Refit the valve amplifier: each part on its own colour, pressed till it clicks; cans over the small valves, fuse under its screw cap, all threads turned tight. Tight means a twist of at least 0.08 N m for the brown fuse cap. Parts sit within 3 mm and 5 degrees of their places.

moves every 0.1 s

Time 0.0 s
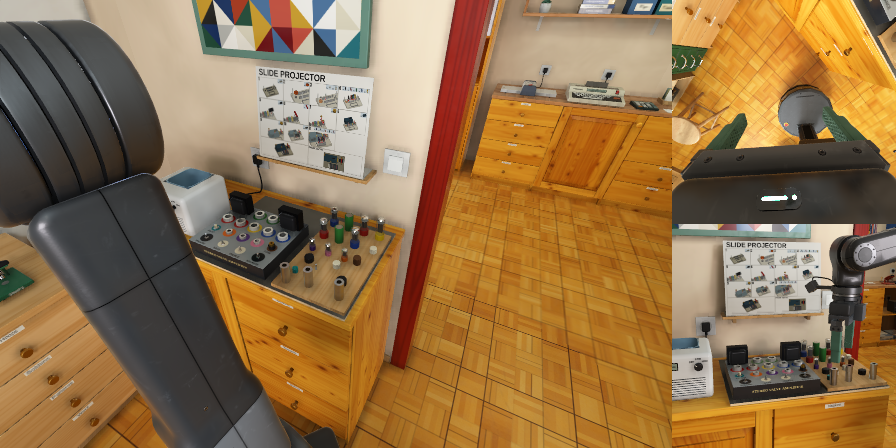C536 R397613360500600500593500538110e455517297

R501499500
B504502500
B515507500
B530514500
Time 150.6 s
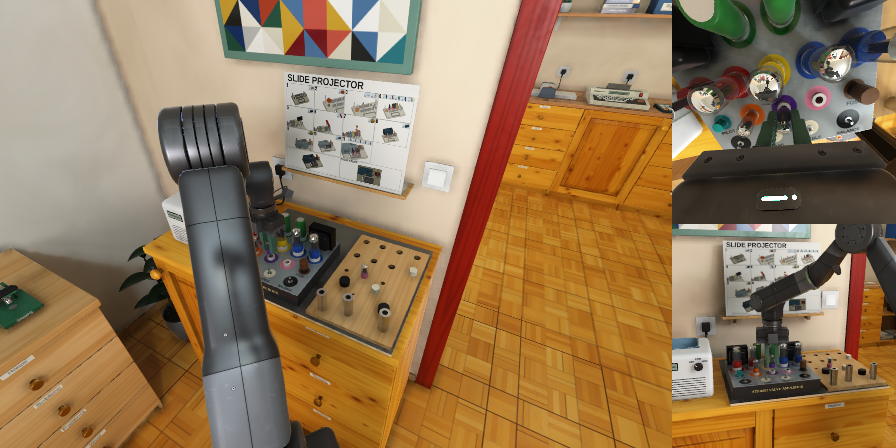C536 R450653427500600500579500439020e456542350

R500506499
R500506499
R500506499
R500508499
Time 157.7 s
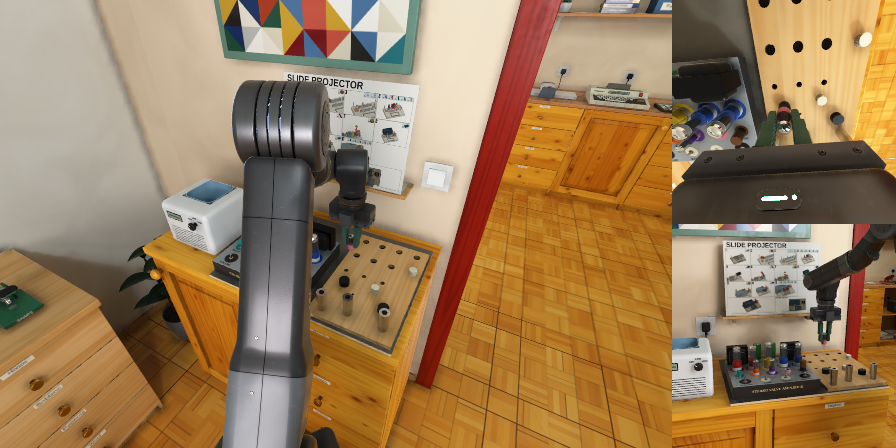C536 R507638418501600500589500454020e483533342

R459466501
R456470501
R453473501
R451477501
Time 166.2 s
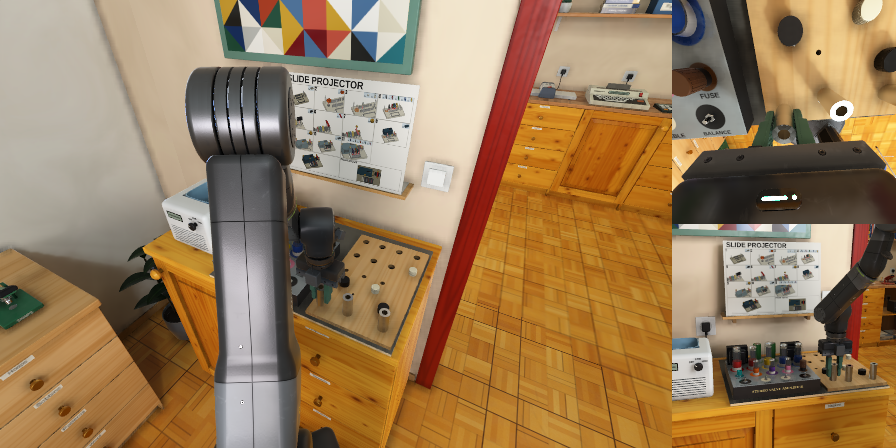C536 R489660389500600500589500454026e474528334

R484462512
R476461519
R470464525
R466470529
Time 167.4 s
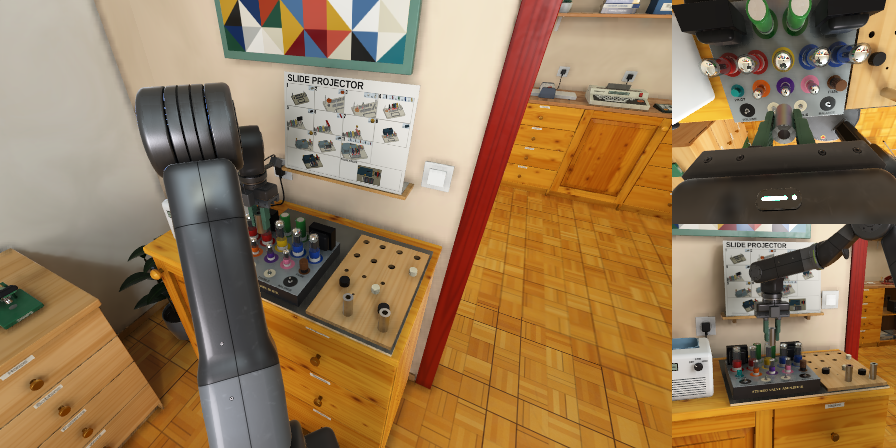C536 R446629427500600500589499454026e457535341

R472507523
R484515513
R494514505
R499507500
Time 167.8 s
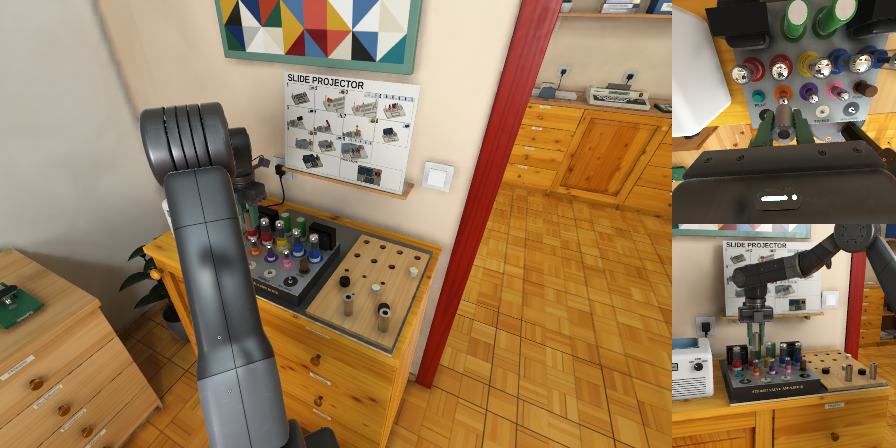C536 R438634434500600500589500454026e452542348

hold
hold
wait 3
R501499500
hold
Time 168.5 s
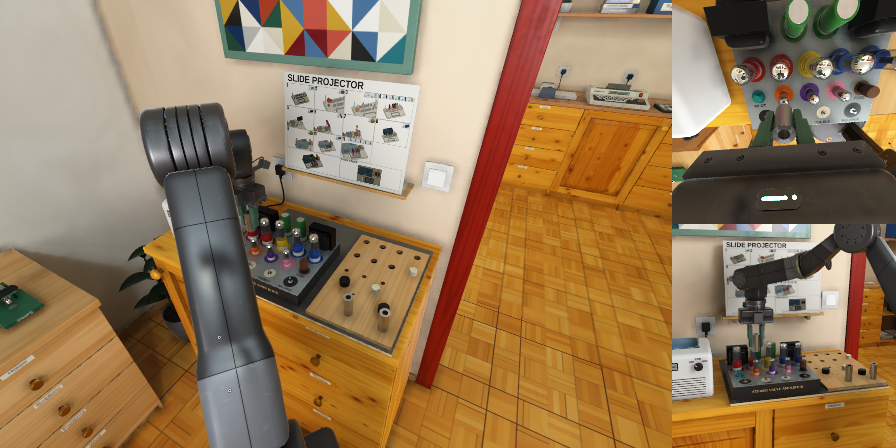C536 R438634434500600500589500454026e452542348

hold
hold
R500504499
R500509499
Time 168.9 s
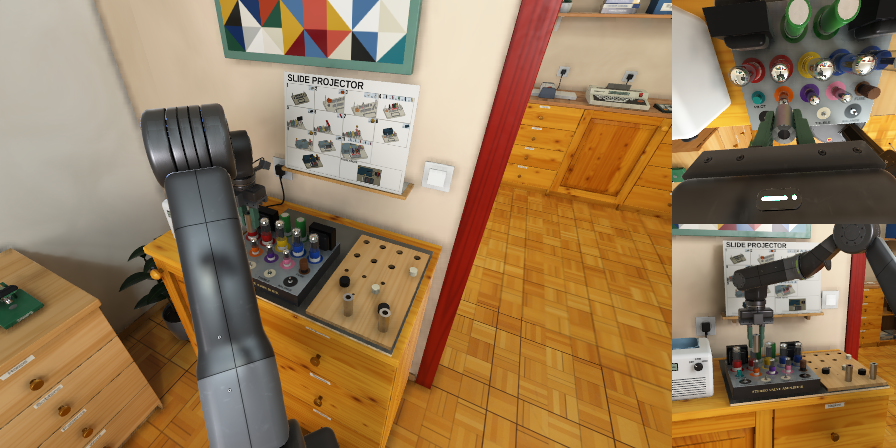C536 R438635434500600500589500454026e452542349

R500514499
R500516498
R500513498
R500509499
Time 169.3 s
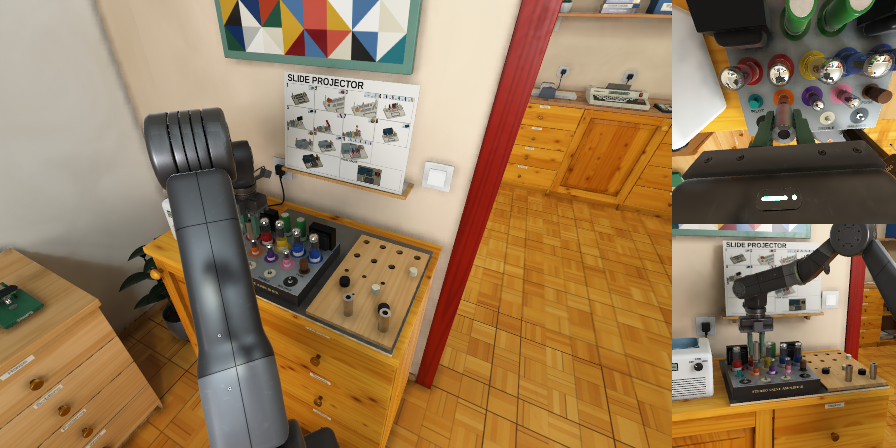C536 R438642434500600500589500454026e451544350

R500508499
R500510499
R500514499
R500518499
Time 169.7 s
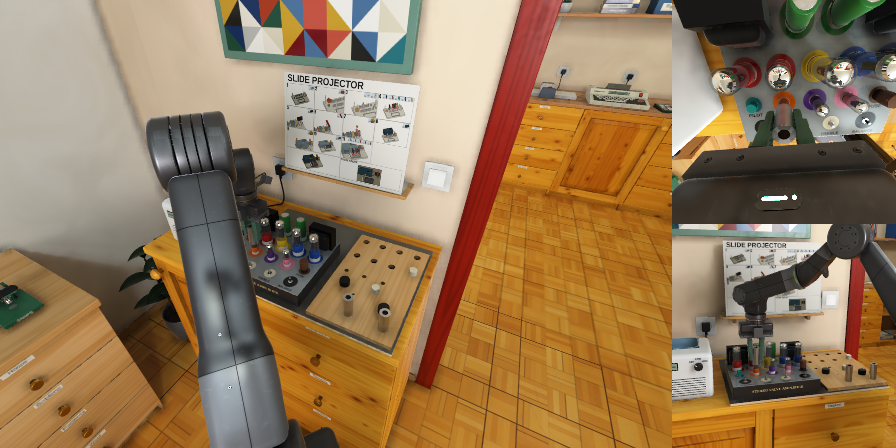C536 R438646434500600500589500454026e450545352

R500519499
R500516499
R500512499
R501509499
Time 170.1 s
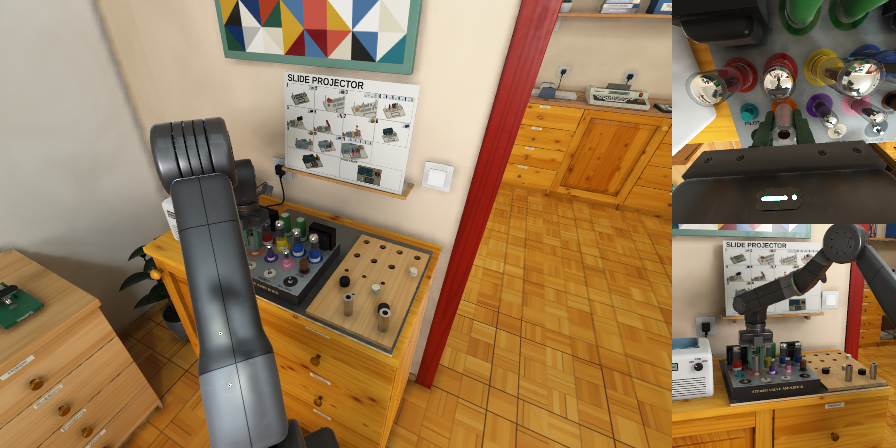C536 R438654434500600500589500454026e449548354

R501505499
hold
hold
hold
R500503499
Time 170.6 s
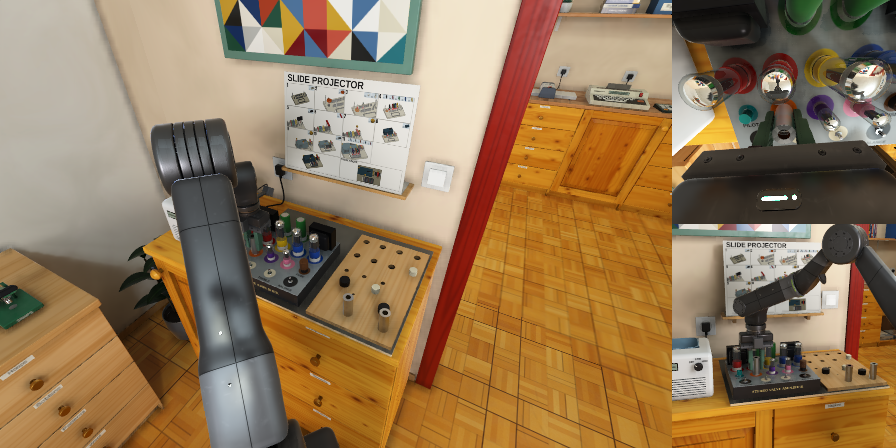C536 R438655434500600500589500454026e449549355

R500507499
R500509499
R500512499
R500513499
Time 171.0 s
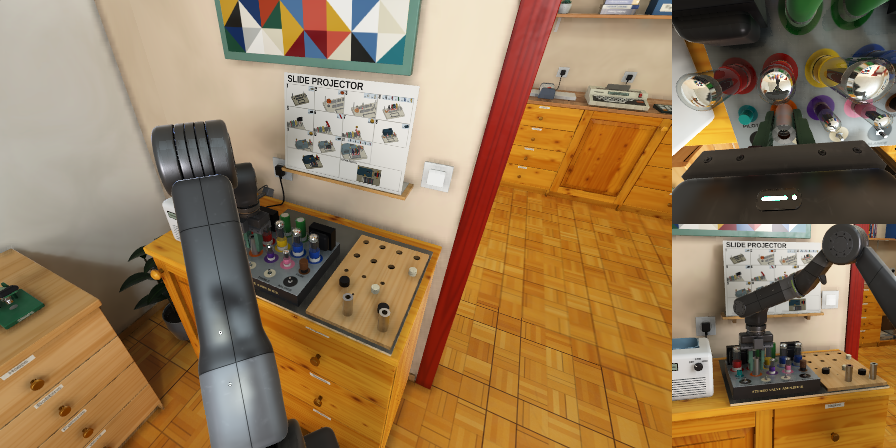C536 R438656435500600501589500454026e449549356

hold
hold
R500505499
R500498499
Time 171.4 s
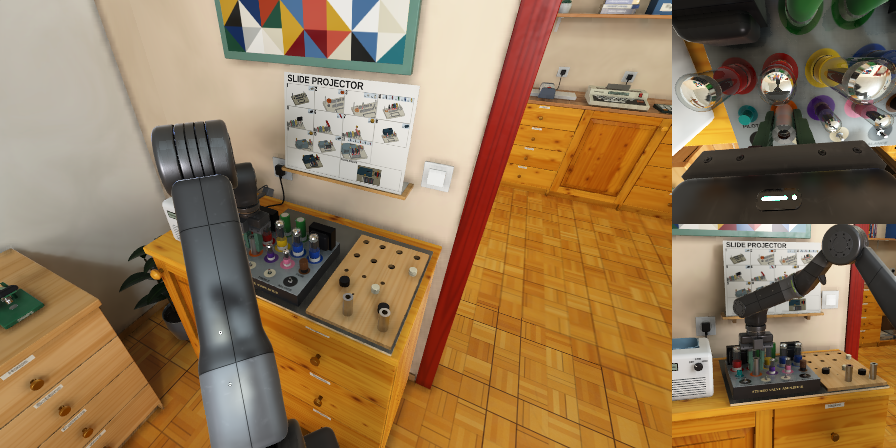C536 R438656434500600500589500454026e449549356

R500497499
hold
hold
R500499498
hold
hold
hold
R500499499
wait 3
R500499499500500500512
hold
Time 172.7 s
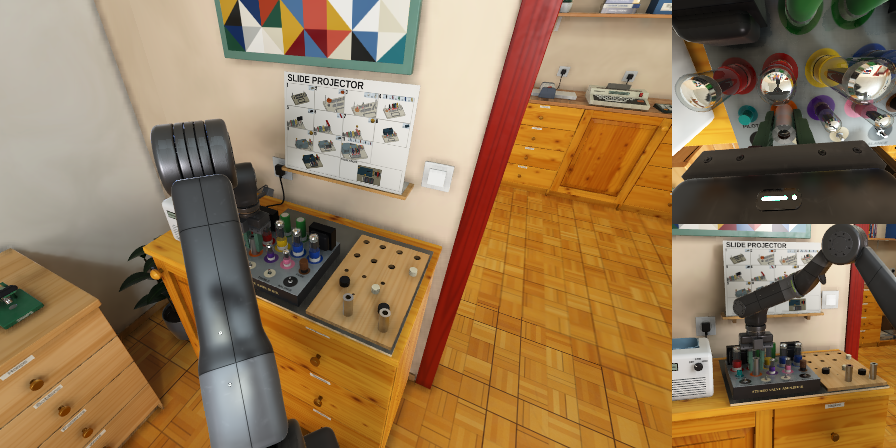C536 R438656434500600500589500454026e449549355

hold
hold
hold
hold
R500497499
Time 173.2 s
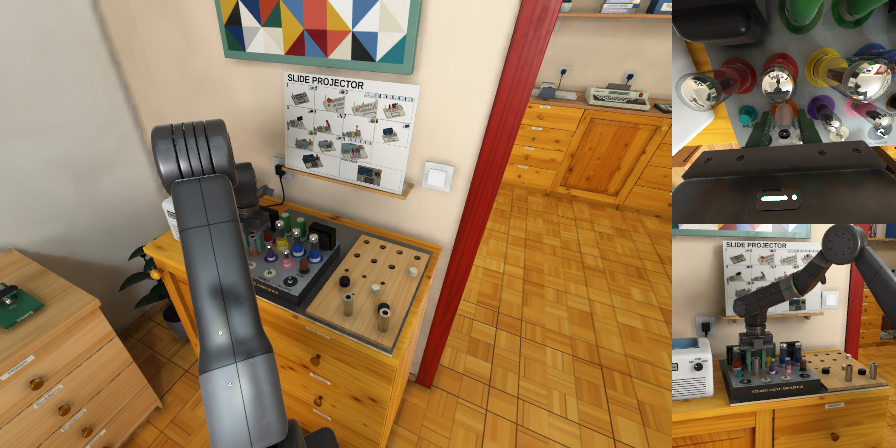C536 R438656434500600500589500454038e449549355

R501486499
R501473499
R504462497
R509459493
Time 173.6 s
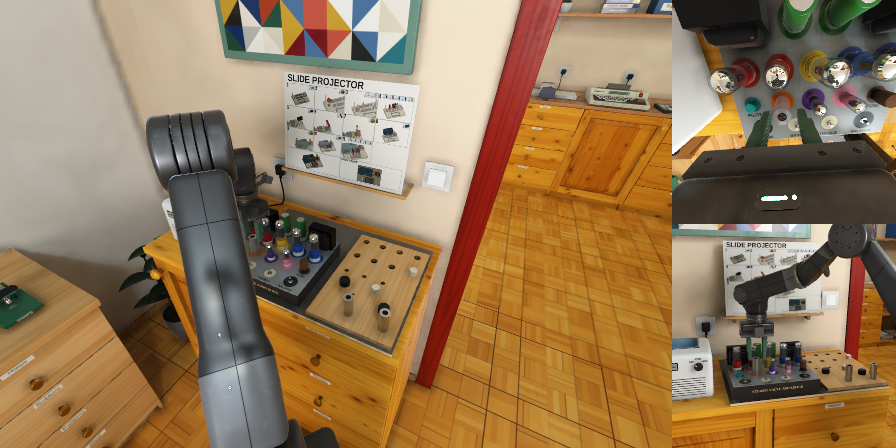C536 R439644433500600500589500454038e451545351

R520463485
R530472478
R537485473
R540495470
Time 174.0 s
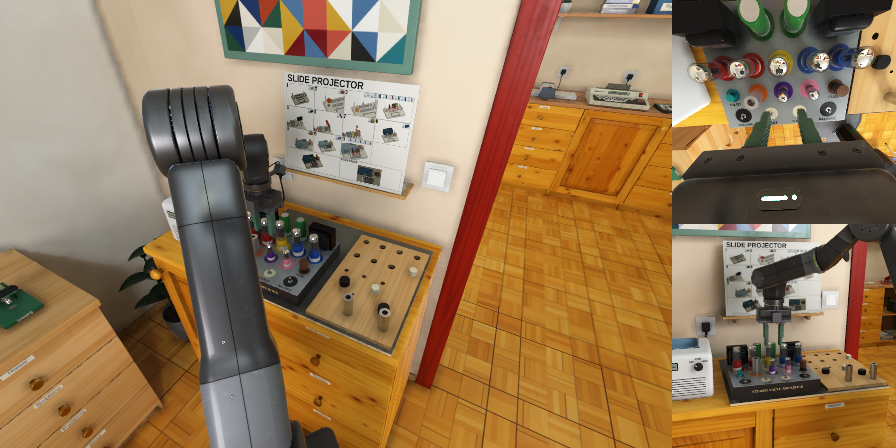C536 R452634423500600500589500454038e458535342

R541502470
R541504470
R540505470
R540504469
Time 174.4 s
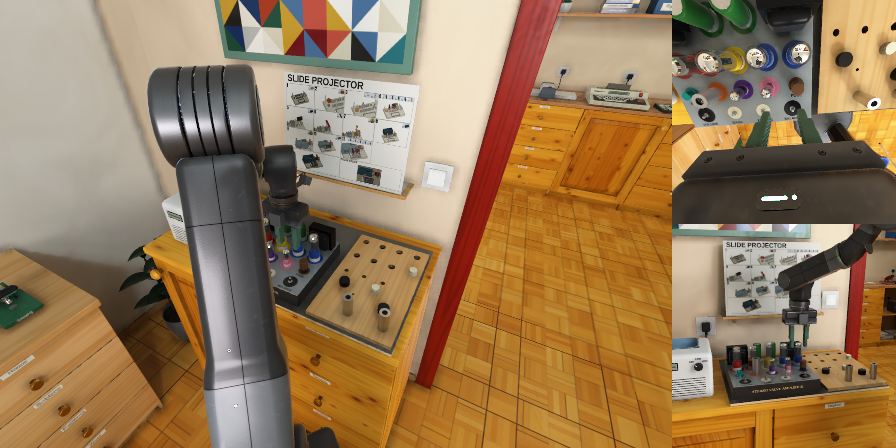C536 R468636412500600500589500454038e466528333

R541505469
R541505470
R541505470
R540505470
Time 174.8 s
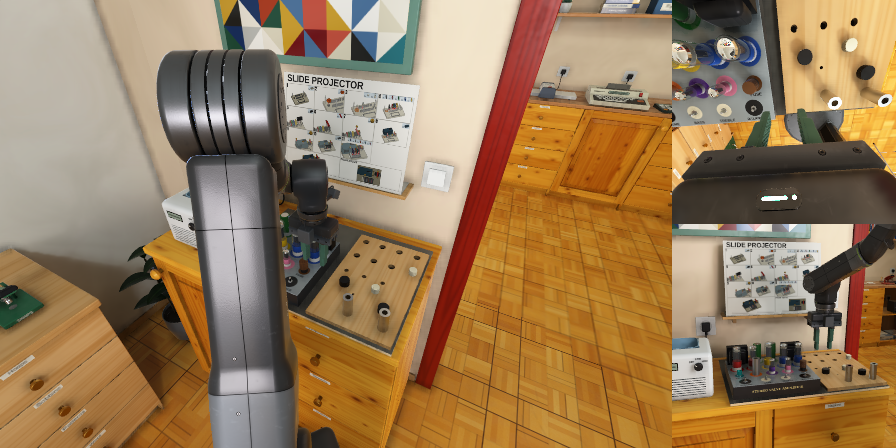C536 R488638398500600500589500454038e474524326

R540507470
R539510471
R534516474
R526521480
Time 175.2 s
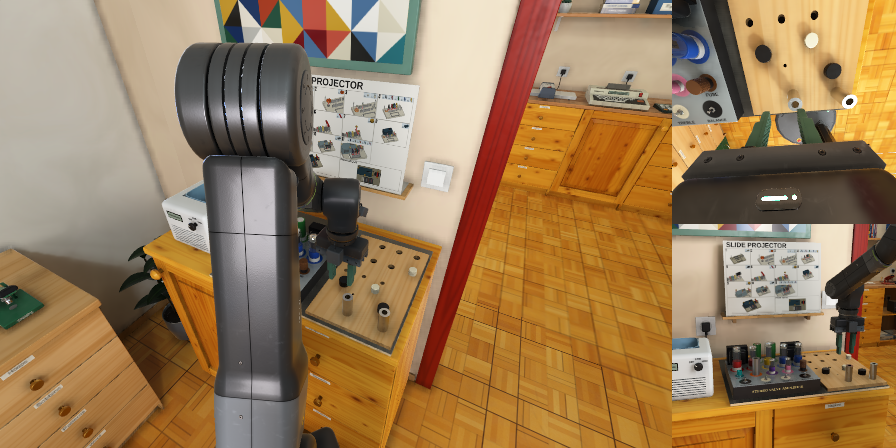C536 R503644386500600500589501454038e480522322

R515523488
R506520494
R501511498
R500503499
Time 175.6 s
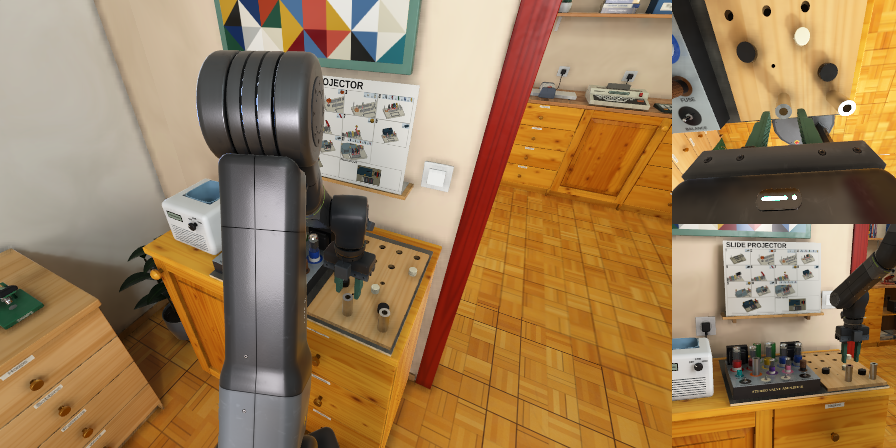C536 R506651384500600500589500454038e482524326

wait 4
R499499500
hold
hold
R499501499
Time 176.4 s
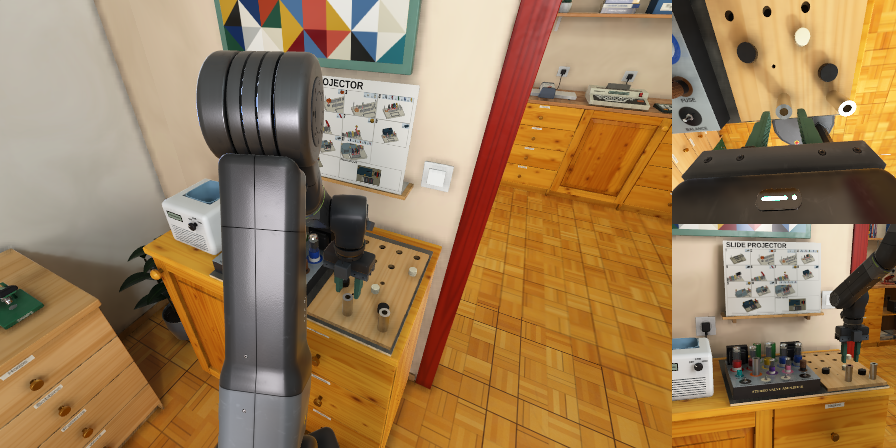C536 R506651384500600500589500454038e482524326

R499509499
R499519499
R500526499
R500528499
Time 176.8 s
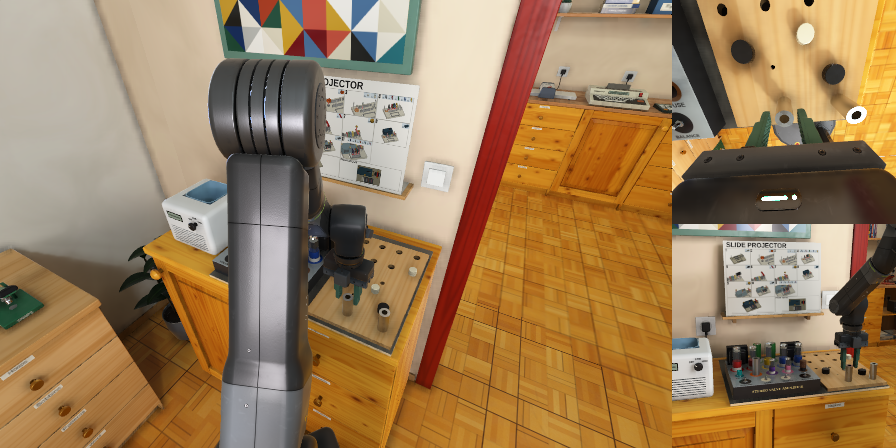C536 R506659384500600500589500454038e483527332

R499522499
R499514499
hold
R500501499
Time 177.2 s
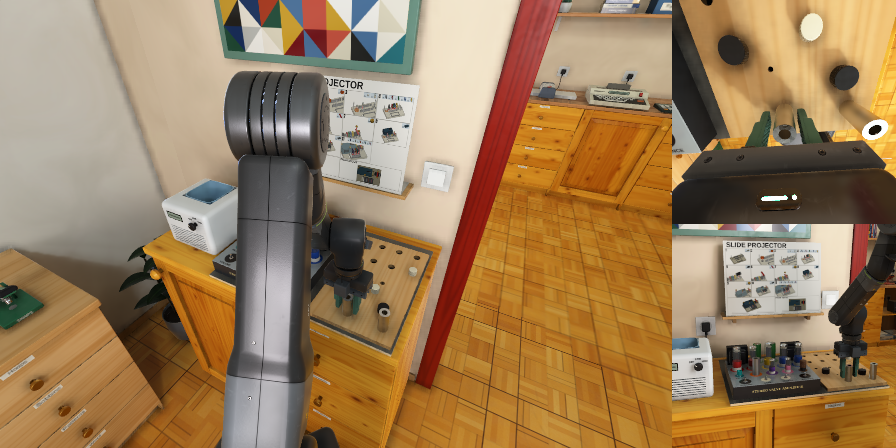C536 R506666384500600500589500454038e483530337

hold
hold
R499499499500500500462
hold
hold
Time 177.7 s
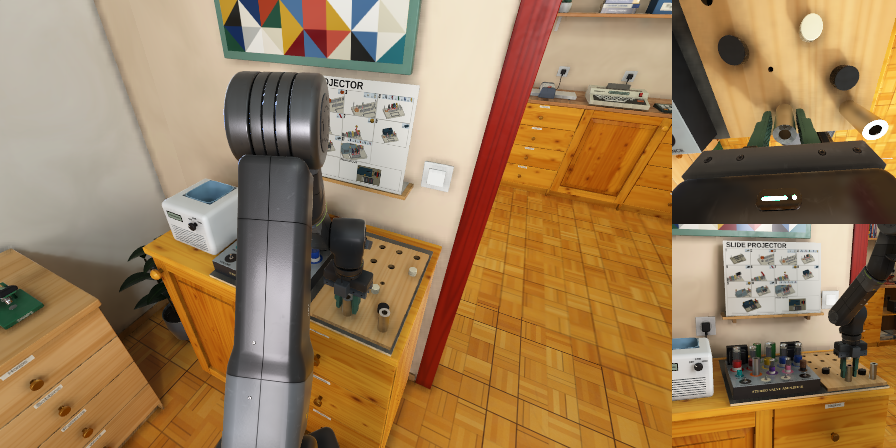C536 R506666384500600500589500454026e483530337

hold
R500498499
R499490499
R497481501
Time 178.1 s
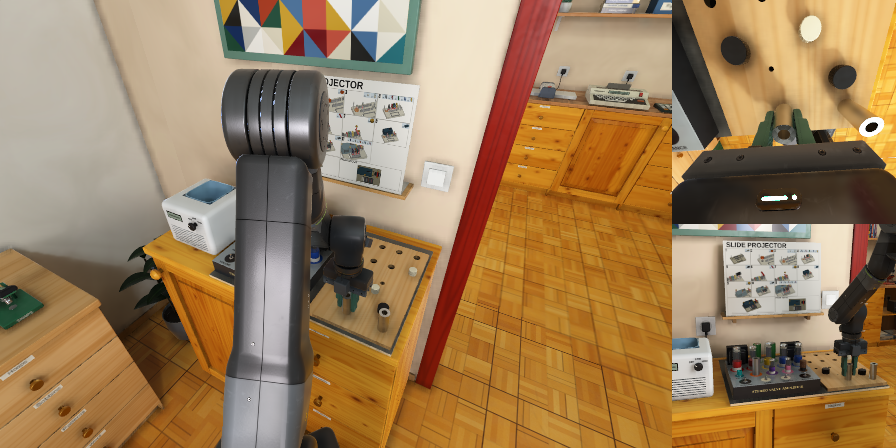C536 R506663384500600500589500454026e483530336

R491472505
R484466511
R476465517
R469467522
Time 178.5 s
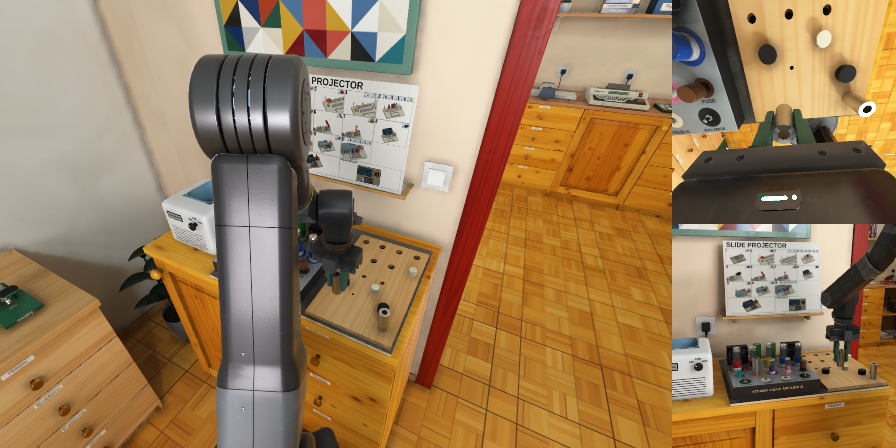C536 R498649391500600500589500454026e479525329

R464471526
R462475528
R461479529
R460482530
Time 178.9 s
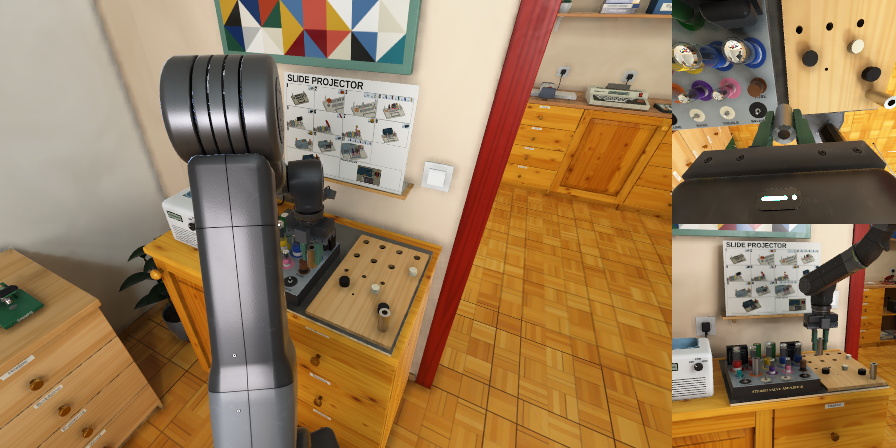C536 R481639403500600500589500454026e473525328

R460483530
R460484529
R459484530
R459486530
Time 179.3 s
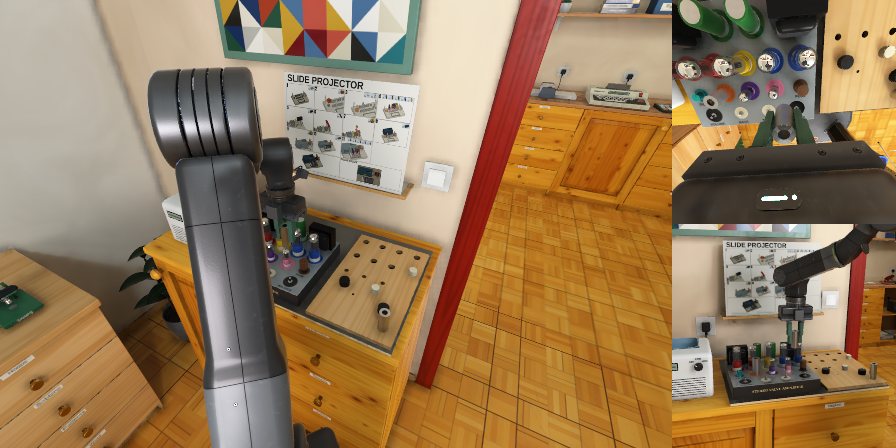C536 R466633415500600500589500454026e465529334

R462491528
R466497525
R476506517
R487512508
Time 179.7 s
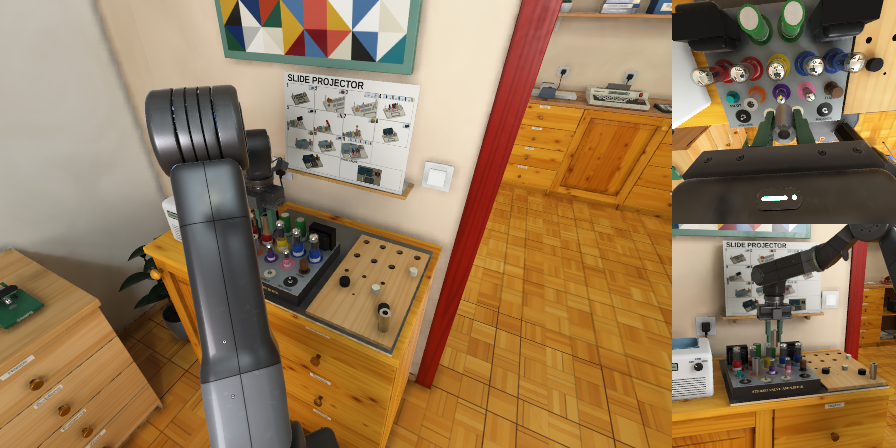C536 R451633426500600500589499454026e459535342

R496509502
R499503500
hold
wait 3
R501499498
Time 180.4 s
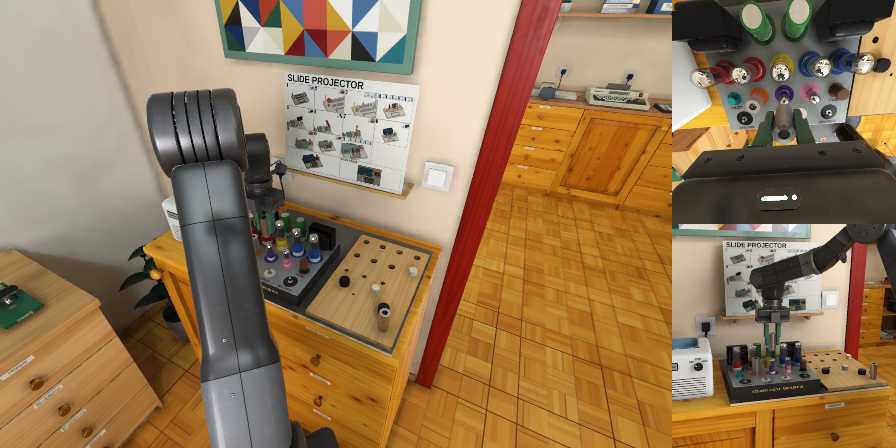C536 R450634427500600500589500454026e458536343

hold
R501499499
hold
hold
hold
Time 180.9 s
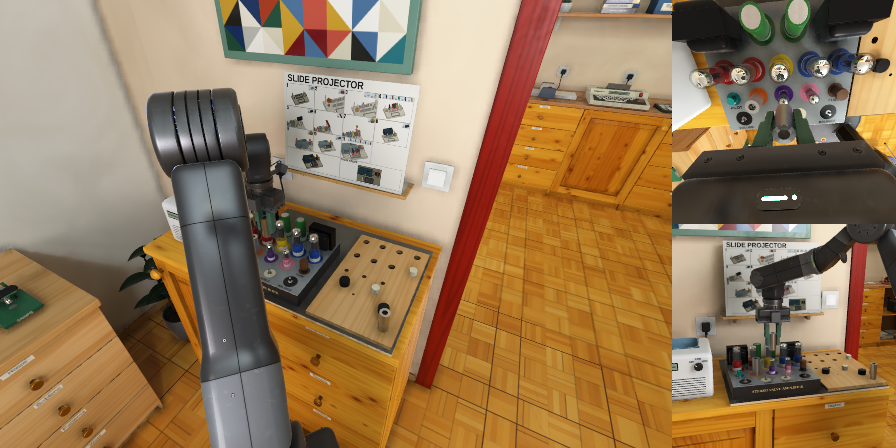C536 R451634427500600500589500454026e458536343

R500504499
R500510499
R500514499
R500515499
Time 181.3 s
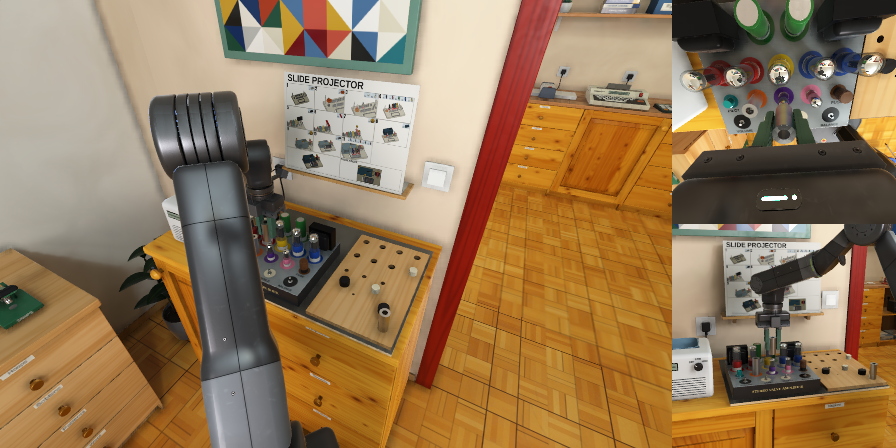C536 R451639427500600500589500454026e458537345

R500512499
R500509498
R500508499
R500510499
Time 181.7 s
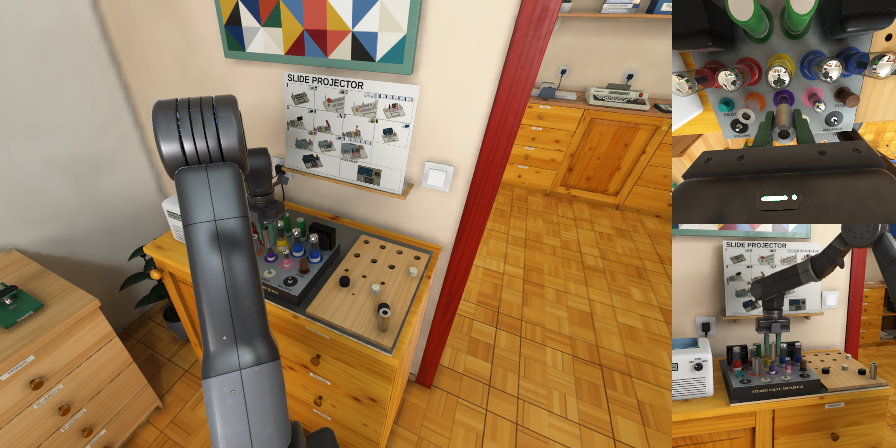C536 R451643427500600500589500454026e457539346

R500514499
R500518499
R500519499
R500517499
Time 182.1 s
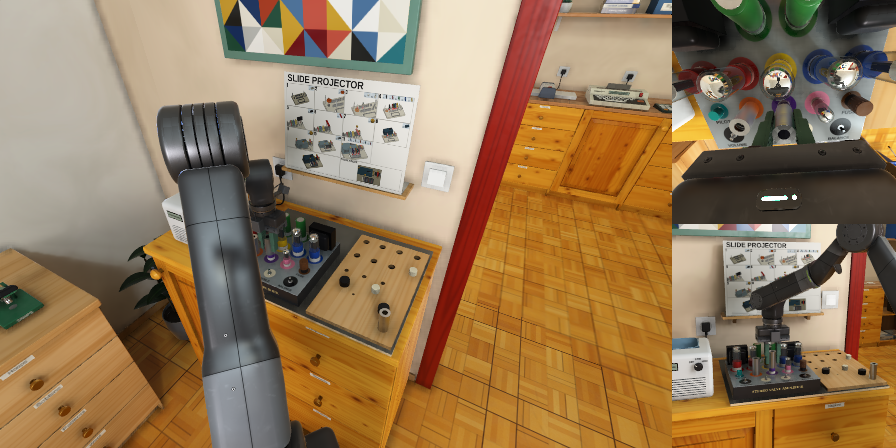C536 R451651427500600500589500454026e456541349

R500513499
R500509499
hold
hold
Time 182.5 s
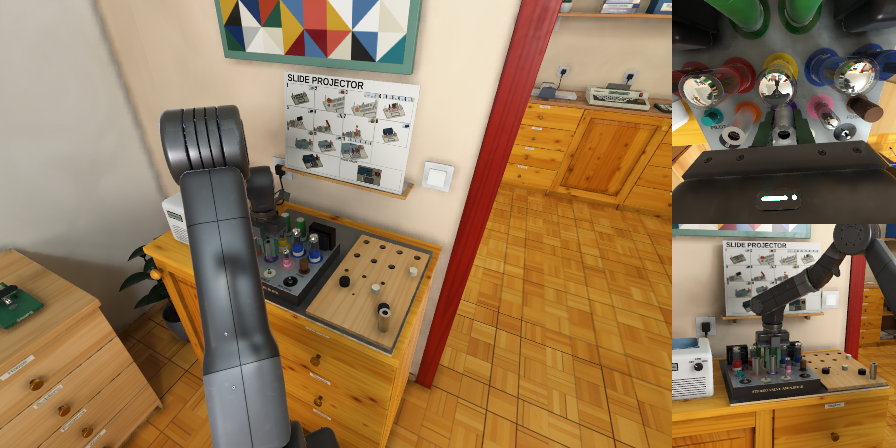C536 R451655427500600500589500454026e456543351

hold
R500503499
R500507499
R500508499
R500511499
